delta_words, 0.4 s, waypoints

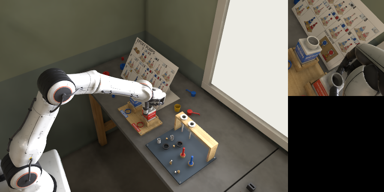R 25 1012 982, 1 100 2, 42 -2 91, 17, tips 24 39 154, 25 91 156, 9 63 89, -14 60 80, -31 59 72. Base. Camera 1942, -1 68 73, 100 1 0

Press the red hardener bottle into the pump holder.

R down 1 open 11t499491502i499510500m500499506r500500504l501498504 B500500500
